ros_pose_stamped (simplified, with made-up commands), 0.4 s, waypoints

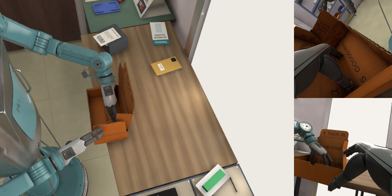R 309 -76 885, 58 59 -57, 77 -16 62, 96, tips 15 -12 123, 20 105 124, 4 106 125. L 431 56 814, 15 -3 -99, 4 100 -3, 96, tips 12 11 123, 20 -100 126, 4 -101 125. Base. Camera 330 -554 1883, 21 49 -84, 95 -29 6
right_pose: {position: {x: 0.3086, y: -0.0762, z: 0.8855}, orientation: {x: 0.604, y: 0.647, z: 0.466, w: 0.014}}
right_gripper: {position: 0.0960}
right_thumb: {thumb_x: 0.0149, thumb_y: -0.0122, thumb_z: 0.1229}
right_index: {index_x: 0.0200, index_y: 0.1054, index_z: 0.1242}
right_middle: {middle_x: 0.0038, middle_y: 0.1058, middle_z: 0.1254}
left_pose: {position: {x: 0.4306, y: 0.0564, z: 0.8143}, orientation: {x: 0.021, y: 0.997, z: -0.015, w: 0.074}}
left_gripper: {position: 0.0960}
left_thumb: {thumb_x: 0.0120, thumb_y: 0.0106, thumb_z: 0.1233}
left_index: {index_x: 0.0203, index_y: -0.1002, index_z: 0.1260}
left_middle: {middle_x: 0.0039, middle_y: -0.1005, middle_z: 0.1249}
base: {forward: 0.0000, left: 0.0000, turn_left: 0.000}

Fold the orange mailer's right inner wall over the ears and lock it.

right_pose: {position: {x: 0.3113, y: -0.0674, z: 0.8784}, orientation: {x: 0.593, y: 0.732, z: 0.336, w: -0.013}}
right_thumb: {thumb_x: 0.0143, thumb_y: -0.0125, thumb_z: 0.1234}
right_index: {index_x: 0.0242, index_y: 0.1073, index_z: 0.1243}
right_middle: {middle_x: 0.0038, middle_y: 0.1055, middle_z: 0.1255}
left_pose: {position: {x: 0.4280, y: 0.0583, z: 0.8032}, orientation: {x: 0.021, y: 0.997, z: -0.007, w: 0.067}}
left_gripper: {position: 0.0809}
left_thumb: {thumb_x: 0.0148, thumb_y: 0.0044, thumb_z: 0.1254}
left_index: {index_x: 0.0209, index_y: -0.0987, index_z: 0.1266}
left_middle: {middle_x: 0.0043, middle_y: -0.1006, middle_z: 0.1255}
base: {forward: 0.0000, left: -0.0002, turn_left: 0.000}
